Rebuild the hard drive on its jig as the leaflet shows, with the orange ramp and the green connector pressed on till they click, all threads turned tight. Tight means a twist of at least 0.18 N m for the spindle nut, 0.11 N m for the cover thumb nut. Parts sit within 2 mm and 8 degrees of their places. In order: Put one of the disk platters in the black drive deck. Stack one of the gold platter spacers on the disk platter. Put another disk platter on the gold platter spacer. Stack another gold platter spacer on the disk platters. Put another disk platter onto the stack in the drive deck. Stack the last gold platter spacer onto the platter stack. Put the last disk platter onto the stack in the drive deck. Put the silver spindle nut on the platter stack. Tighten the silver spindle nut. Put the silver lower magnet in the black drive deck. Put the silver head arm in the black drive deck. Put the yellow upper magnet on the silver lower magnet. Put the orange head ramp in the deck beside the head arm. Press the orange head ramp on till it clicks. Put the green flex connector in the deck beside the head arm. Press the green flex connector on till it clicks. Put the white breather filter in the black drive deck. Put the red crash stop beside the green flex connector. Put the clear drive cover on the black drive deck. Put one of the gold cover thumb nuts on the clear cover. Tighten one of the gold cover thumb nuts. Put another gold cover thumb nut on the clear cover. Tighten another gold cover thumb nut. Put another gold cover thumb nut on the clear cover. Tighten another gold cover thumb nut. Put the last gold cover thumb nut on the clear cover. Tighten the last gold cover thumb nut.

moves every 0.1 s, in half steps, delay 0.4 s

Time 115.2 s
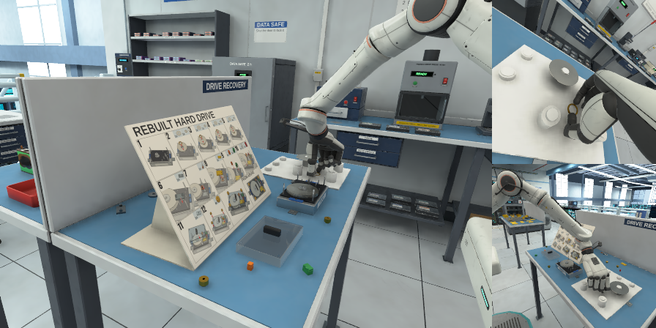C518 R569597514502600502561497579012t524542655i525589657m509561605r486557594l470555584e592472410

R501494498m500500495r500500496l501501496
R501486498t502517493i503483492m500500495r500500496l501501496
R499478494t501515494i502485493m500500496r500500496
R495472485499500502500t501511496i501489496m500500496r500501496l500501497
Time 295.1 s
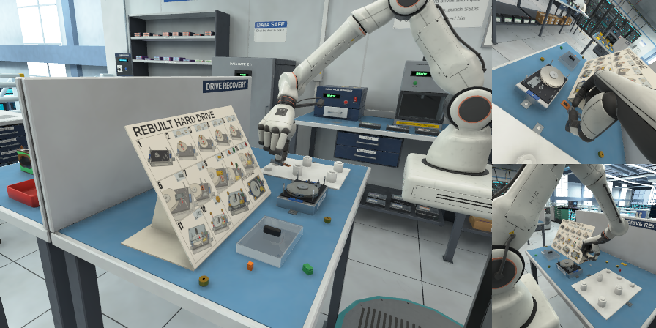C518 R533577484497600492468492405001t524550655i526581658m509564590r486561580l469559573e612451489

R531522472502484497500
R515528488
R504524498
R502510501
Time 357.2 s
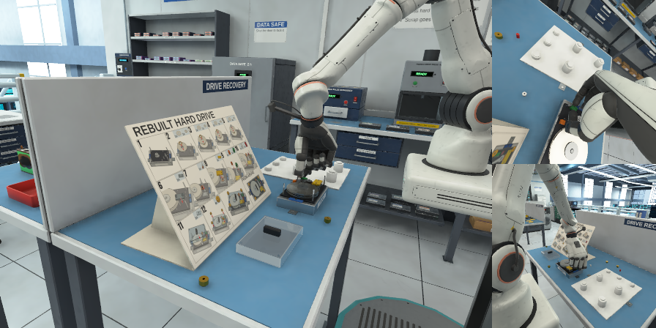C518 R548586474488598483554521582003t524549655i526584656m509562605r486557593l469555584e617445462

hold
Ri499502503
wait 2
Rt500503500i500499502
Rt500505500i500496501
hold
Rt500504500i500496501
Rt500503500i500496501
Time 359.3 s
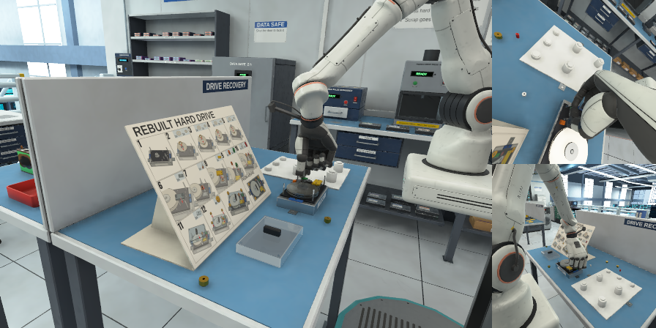C518 R548586474489598483554521582000t525558655i527576656m508562603r486557592l470556583e617445462

Rm501500499
hold
hold
R502496501
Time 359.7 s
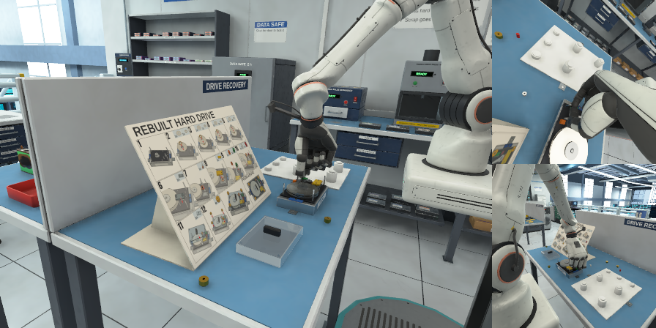C518 R548586474489598483554521582000t525558655i527576656m509562597r486558586l470557578e616445462

R502492501
R502484501t500501499
R502478501
R500472500505500496500
R499468497512500491500
R500468496516500489500t500502499
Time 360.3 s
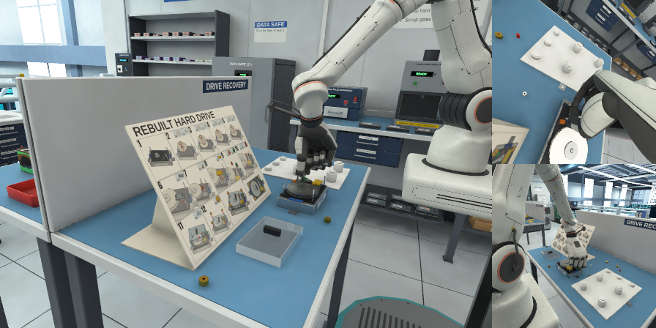C518 R548585474489598483554521582000t525558655i527576656m509562597r486558586l470557578e617445462

R499468497516500489500
R499470497516500489500
R499472497515500491500
R501482498509500494500
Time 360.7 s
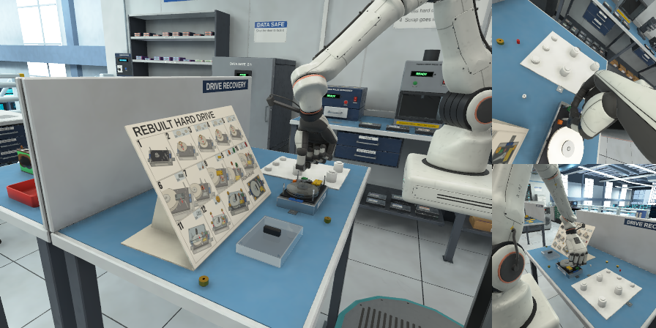C518 R547580474492599487555516582000t524558654i527576656m509562597r486558586l470557578e618444461

hold
hold
hold
hold
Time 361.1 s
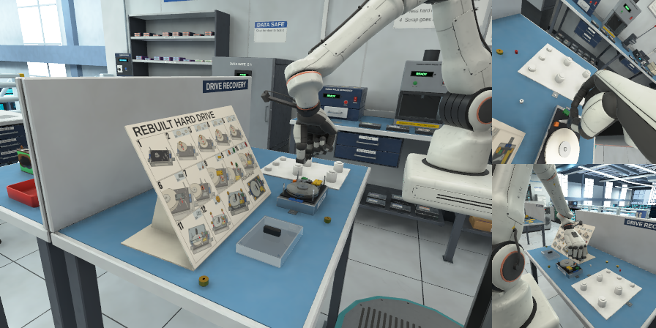C518 R547573474500600500555500583000t524558654i527576656m509562597r486558586l470557578e615446458

R501500503497516493500t500501499i500500499m500500501
R500500504492532486500t500495500i499505500m500500503r500500503l500499502
R497502505487542480500t500489501i499510500m500498505r500499506l501498504
R500504507480550478500t500488501i498511501m500498506r500499507l501498504
R501506510476558478500m500499505r500500503l501499504
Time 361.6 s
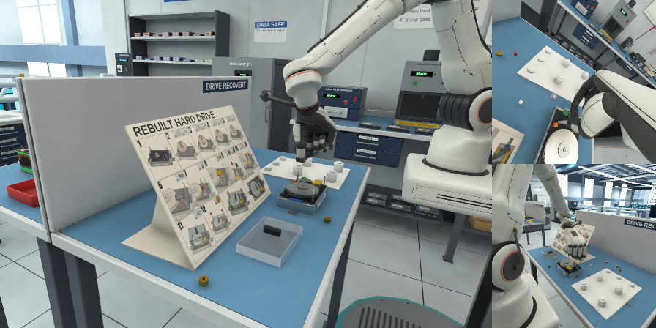C518 R547573474500600500555500583000t524558654i527576656m509562597r486558586l470557578e615446458

R503506511473562479500i499503500m499502504r500500502
R503504511468562483500m499502502
R504504512466564486500
R509506512464564489500
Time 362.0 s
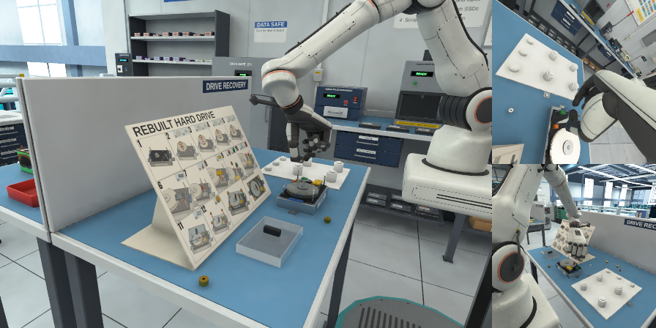C518 R548573474514598487581497559005t524547655i526587657m509560603r486557593l470555582e601456464

R511506509463562496500
R513508510462564500500
R514510508464562506500
R516516508466560509500
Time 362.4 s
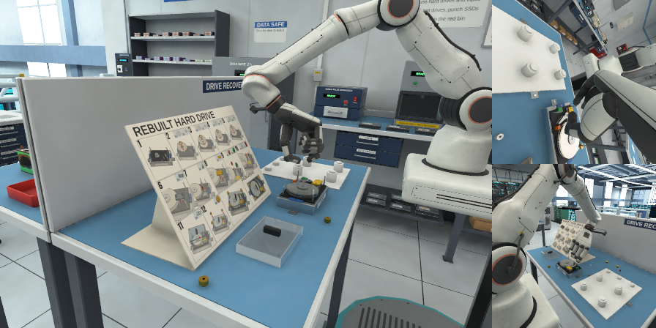C518 R548574475515591462597493522009t524545655i525589657m508562605r486557594l470555584e595462475

R516518505469554512500
R514522504474546512500
R511522502481536512500
R507514500490522508500
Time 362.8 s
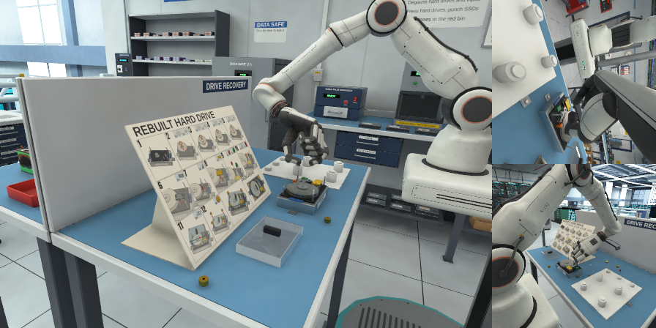C518 R548576475488575435596491472009t524545655i525589657m508562605r486557594l470555584e599463492

hold
hold
hold
hold
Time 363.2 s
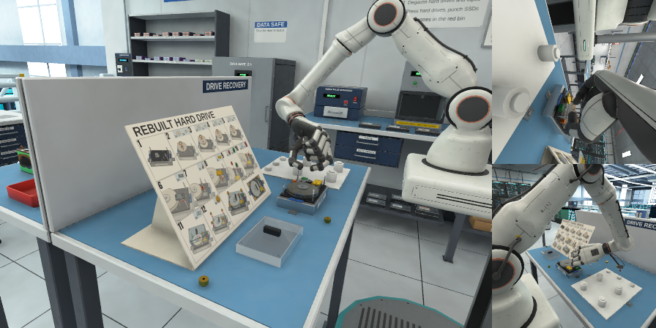C518 R549580475461562431583490445009t524545655i525589657m508562605r486557594l470555584e604462499

hold
hold
R504498498
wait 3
R503508499498498499500
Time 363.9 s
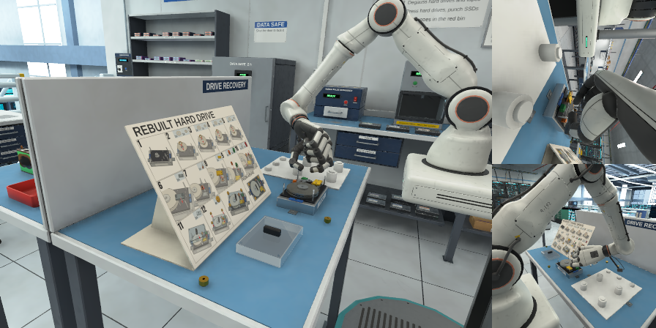C518 R549580475460561432582491444009t524545655i525589657m508562605r486557594l470555584e604462499

R503518499498496499500
R503520499
R503516499
R503514499
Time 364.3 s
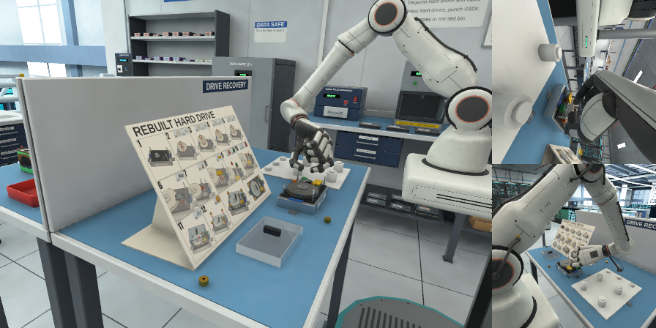C518 R549580475460561432582491444009t524545655i525589657m508562605r486557594l470555584e604462499

R502512501
R502508501
R503506499
R503504499
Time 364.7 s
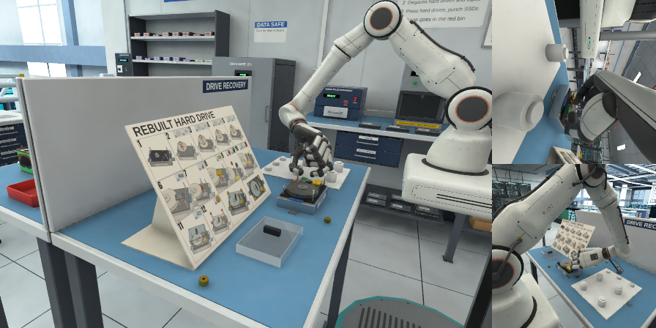C518 R550585475462561430583490446009t524545655i525589657m508562605r486557594l470555584e601465500

hold
hold
hold
hold
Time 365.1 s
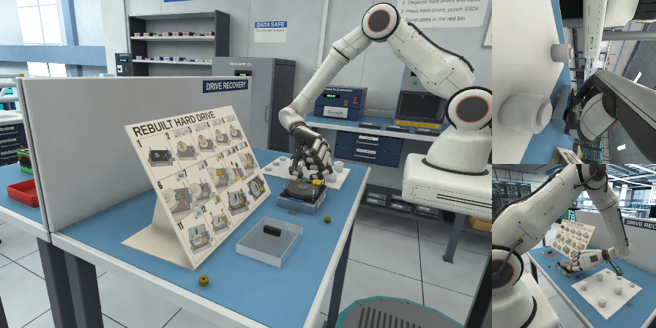C518 R549587475462561431583490446009t524545655i525589657m508562605r486557594l470555584e601466501

Rt500506499i500495500
hold
Rt500505500i500495500
Rt500502500i501495500
Rt500498500i500498499
Rt501501498i501496497m500500498r500500498l500501498
R501498498m500500496r500500496l500501497
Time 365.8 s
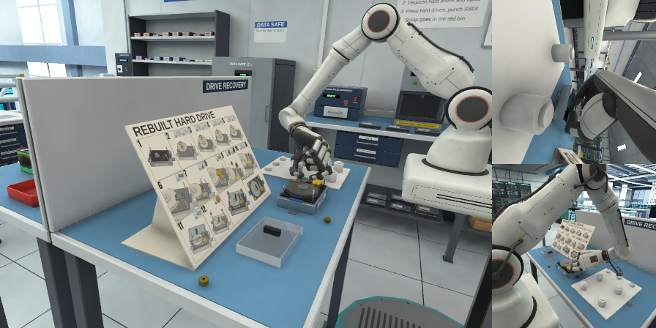C518 R550587475462561431583490446003t524549654i525586657m508562605r486557594l470555584e601466501

R501494498t501503499i501496499m500500496r500500496l500501497
R503490499t500504499m500500496r500500496l500501497
R503488499t500505499i500496499m500500496r500501496l500501497
R502484501t500506498i500495498m500500496r500501496l501501497
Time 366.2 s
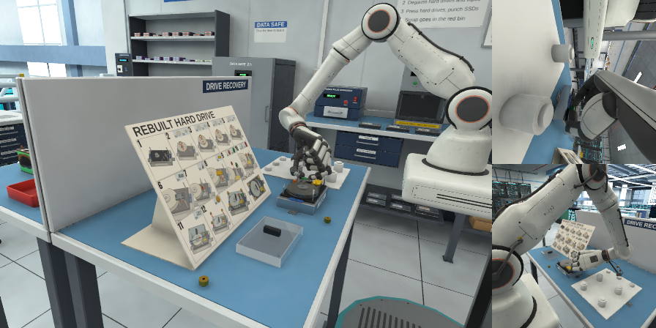C518 R550587475462561431583490446002t524549654i526584656m509562605r486557593l470555584e601466501

R502480501t501506497i501494497m500500496r500501497l501501497
R503476499t501507497i501493497m500501496r499501497l500501497
R501474498t501508497m500501497r499501497
R501478498i501492496m500501497r499501497l500500498
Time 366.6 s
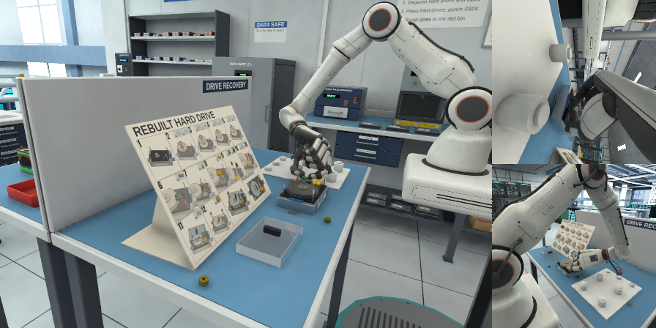C518 R550585475462561431583490446002t524549655i526583657m509562598r486558587l469557579e602465500

Rt502509496i502491496m500501497r500501497l501500498
hold
Rt502510495m500501497r500502498l500501498
hold
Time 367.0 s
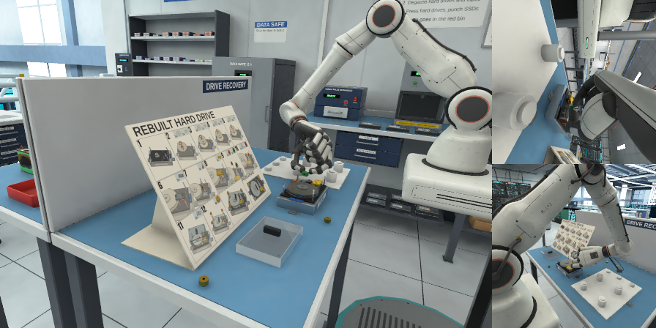C518 R549580475462561431583490445002t524549655i525583657m509563594r486559584l469558576e604462499

hold
hold
hold
R501488491504494498500
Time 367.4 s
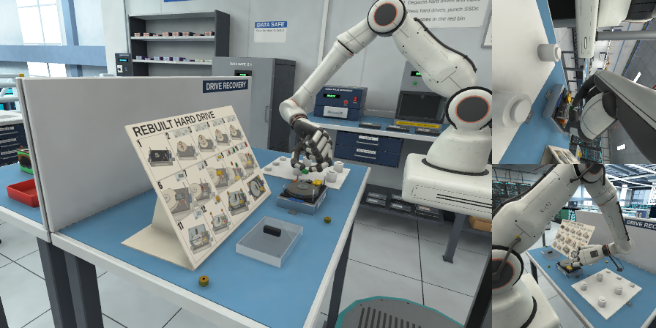C518 R549580475462561431583490446002t524549655i526582657m509564591r486560581l469559574e604462499

R501478479508488495500r500501499
R499472464514480492500
R497472448521470489500
R494476430527462486500
R494478414535454486500
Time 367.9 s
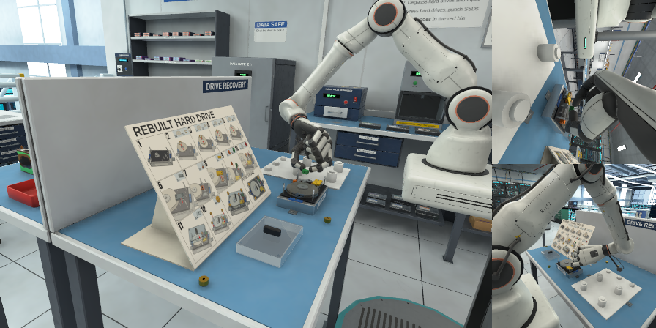C518 R549579474464562431584490447003t524549655i526582657m509564589r486561580l469559573e604462498

R497484406541448488500
R498490405543446491500
R498498405544446497500
R499502407544446501500
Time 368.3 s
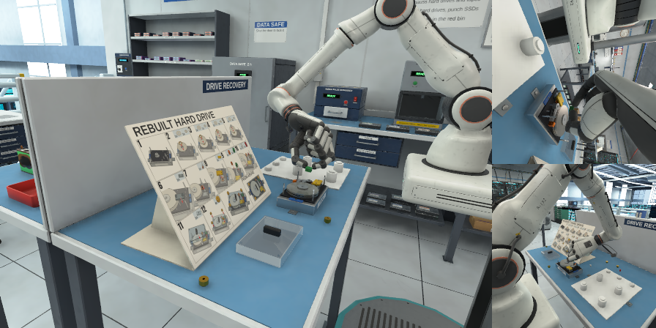C518 R550574464483574435593490464002t524549655i526582657m509564589r486561580l469559573e602458486

R501508411542446508500
R503514419540448511500
R503520424540448515500
R500526427538448519500
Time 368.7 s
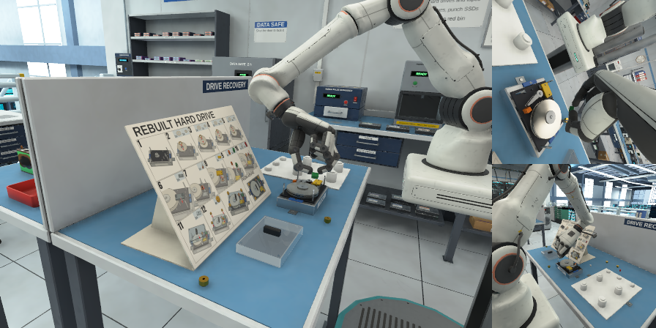C518 R550573445509592461600490500002t524549655i526582657m509564589r486561580l469559573e598458465

R502530433537446523500
R501534442534448526500
R501538449528452527500
R500540458524458526500
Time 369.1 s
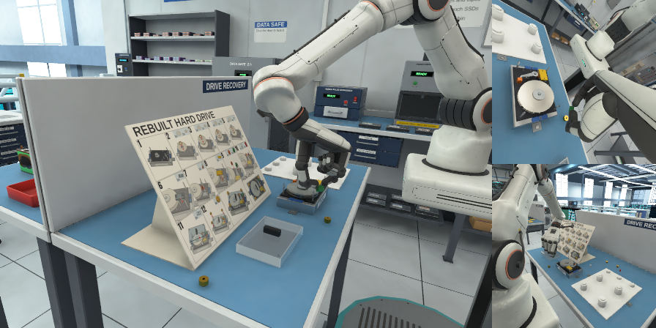C518 R550578427508600501590492542002t524549655i526582657m509564589r486561580l469559573e600463438

R499538467519466523500
R499534478513474517500
R499528490505484510500
R500524496501492506500
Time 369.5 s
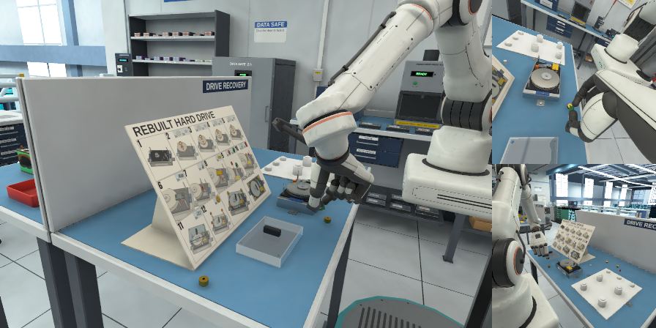C518 R549584417488597523572493569002t524549655i526582657m509564589r486561580l469559573e604465426

R502518501
R502514501
hold
hold
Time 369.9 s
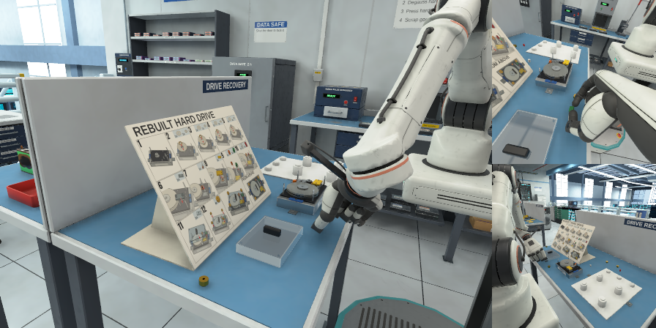C518 R547592411469591529557494582002t524549655i526582657m509564589r486561580l469559573e608469417

hold
hold
hold
hold
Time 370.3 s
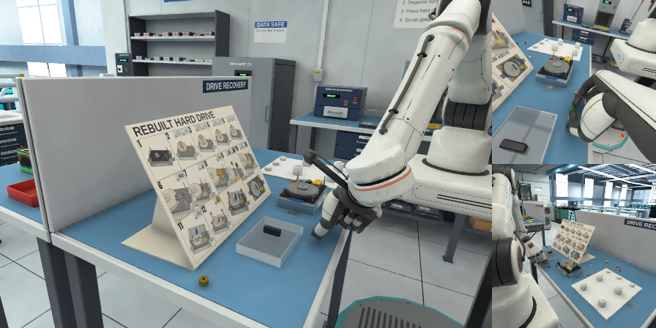C518 R547595411468590528557494582002t524549655i526582657m509564589r486561580l469559573e607470416

hold
hold
R501498503
R500498504
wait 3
R502500501t501505498i500496498
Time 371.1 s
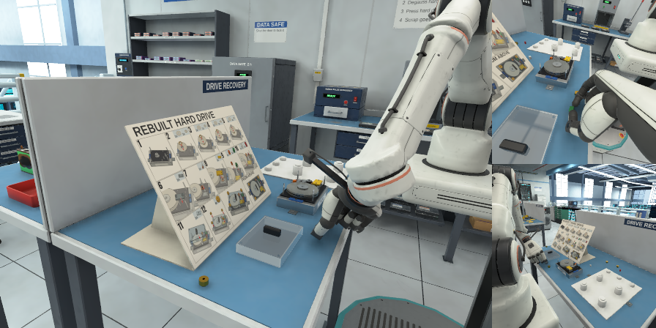C518 R547595411468591528557494582002t524549655i526582657m509564589r486561580l469559573e607470416

R502502501t501500500i500499500
Rt500499500i500501500
Rt500498500i500502500
R501494503t500497500i500503500
R501490503t500495500i499506500m500499505r500499502l500499502
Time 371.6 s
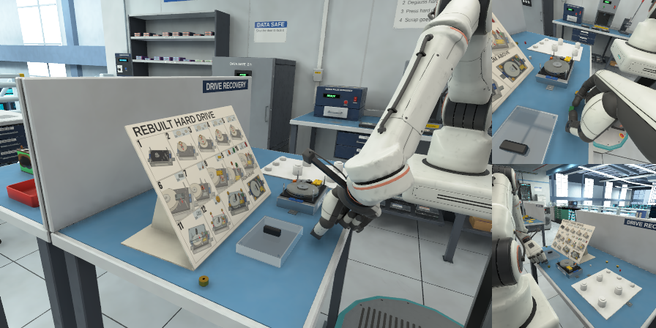C518 R547595411468591528557494582003t524549655i526583657m509564589r486561580l469559573e607470416

R502484501m500498510r500497508l500499505
R502480501t500498500m500497511r500498505l500499506
R502478501498494499500m500500508r500498509l501499504
R502482504499486497500m500499505r500498507l502497505
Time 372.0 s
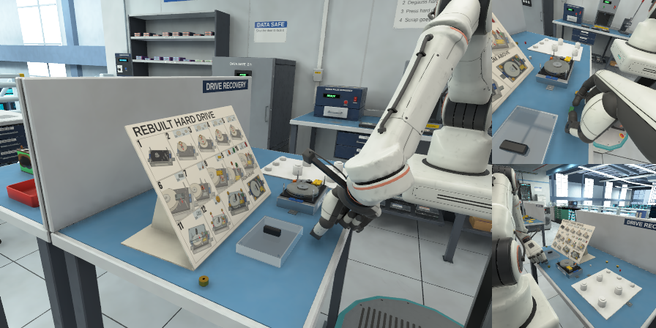C518 R547595411468591528557494582006t524547655i526585657m509564589r486561580l469559573e607470416

R501488506496474495500m500500503l501498504
R500496507494460491500m500500503r500500503l501498504
R502498508493448489500l500500503
R500498507492440486500r500500501
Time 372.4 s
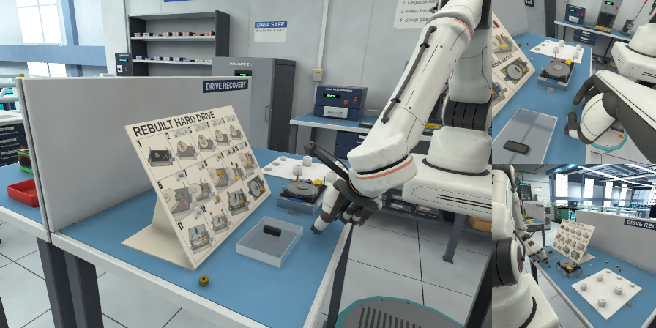C518 R547591411468591526554495584010t524544655i525589657m509562601r486558589l469557579e609468417

R500496507493438484500
R497498508496436483500
R497498508497432482500
R497498505500432481500
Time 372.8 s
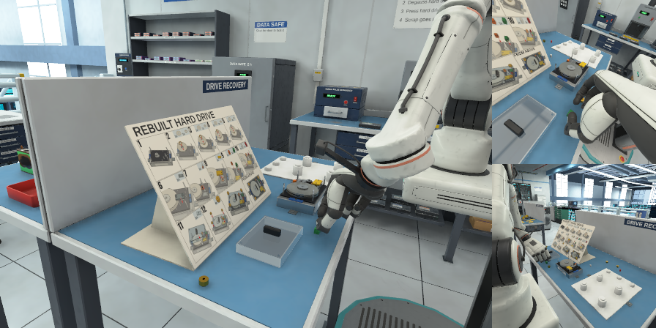C518 R547591412469594511523496597010t524544655i525590657m509561605r486557594l470555584e614460421

R497498505504432482500
R496500502506434483500
R496500502505438484500
R497500501506444487500
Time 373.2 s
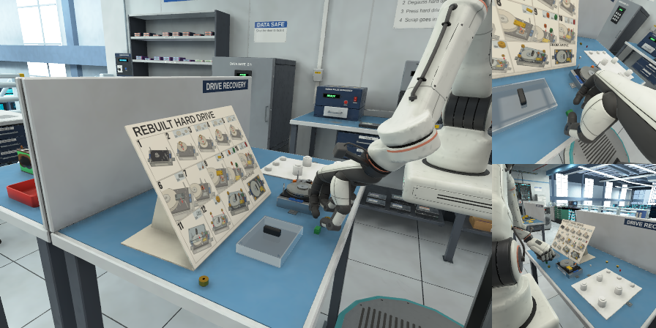C518 R547591412481598495473499596010t524544655i525590657m509561605r486557594l470555584e621451429

R497500501508452491500
R500500500507462493500
R500498500502480497500
R501498503500494500500
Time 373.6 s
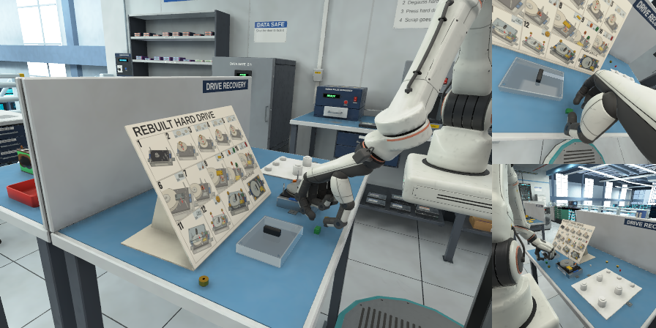C518 R547592412498600494431503572010t524544655i525590657m509561605r486557594l470555584e625446436

hold
hold
hold
R500510500500510500500t500501499i500499499
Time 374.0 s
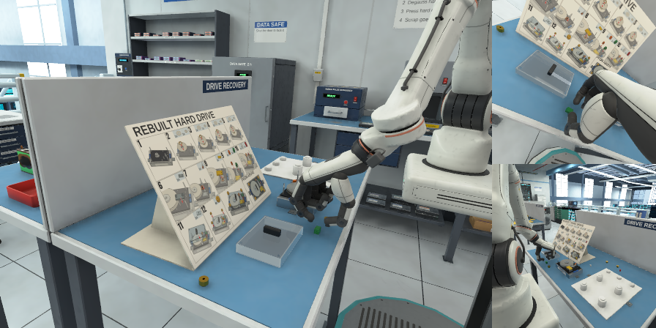C518 R547592412504600498416504554010t524544655i525590657m509561605r486557594l470555584e626445439

R500520500500518500500t500503498i500496498m500500499r500500498l501500499
R499522502t500502500i500497500m500500501r499500500l501500500
R499512502t500501500i500498500m500501500
R502504504t501504499i501496499m500501497r500501497l500501498
R502500501t500499500i500499500m500500501r501500500l500500501
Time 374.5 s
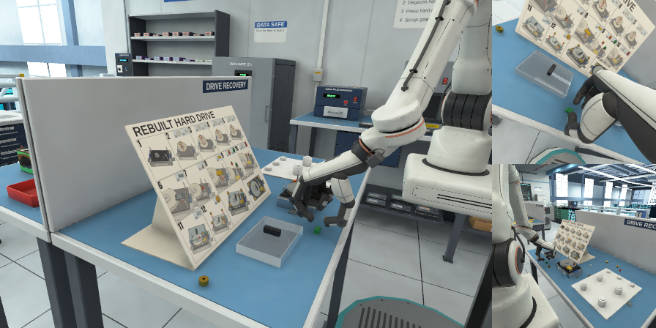C518 R547592412503600498418504556010t524544655i525589657m509561605r486557594l470555584e625445439

Rt500502499i500496499m500499500r500500499l500500499
Rt499499501i499501501m500500503r500500502l500499502
Rt500500501
Rr500500501
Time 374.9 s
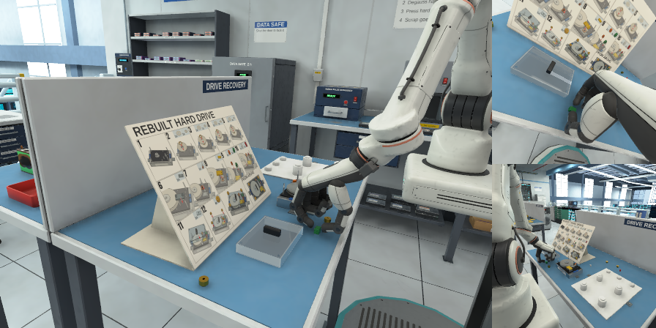C518 R546596412503600498421504561006t525547654i525587656m509562604r485557593l470556584e623447436

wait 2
Rt500505500i501495500
hold
Rt500505500i501494500
Rt500503500i501494500
Rt500503500i500495500
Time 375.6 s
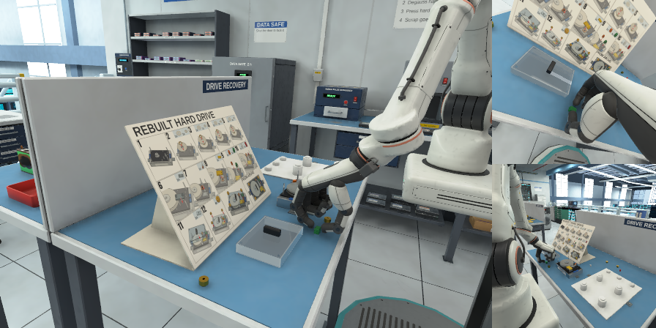C518 R546596412503600498421504561006t524547655i525587657m509562605r486557594l469555585e622448436

Rt500499499i500499499
Rt500502498i500496497m500500498r500500498l501501498
Rm500500496r500500496l501501497
R502498501t501505498i501496498m500500495l501501496
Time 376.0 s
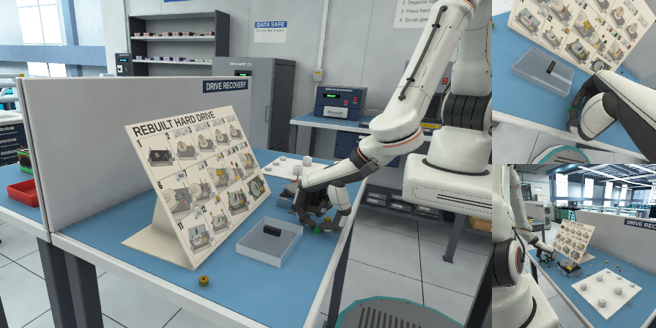C518 R546596412503600498421504561000t525552655i526580657m509562606r486557594l469555585e622448436

R502494501i501495498m500500496r500501496l500500496
R501490503t501506498m500500496r500501496l500501497
R501486503t501507497i501494497m500500496l500501497
R502484501m500500496r500501497l500501497
